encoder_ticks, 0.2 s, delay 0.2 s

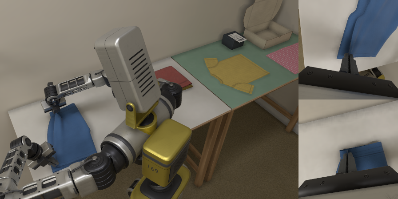R joints 87 0 -107 50 -107 72 -100, 622 -50 40, 37 -21 -91, -41 -91 4, 3. L joints 76 58 -91 106 105 -69 18, 379 175 37, -18 -42 -89, -36 -81 46, 3. Torso joints 389. Base. Camera -341 577 1100, 39 -63 -67, -83 -56 4
3035,2050,836,2613,828,2865,906,3,2911,2710,1008,3259,3246,1266,2257,3,389,0,0,2048

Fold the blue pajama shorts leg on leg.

3022,2001,825,2543,820,2872,886,0,2838,2731,1047,3170,3398,1267,2085,2,389,0,0,2048
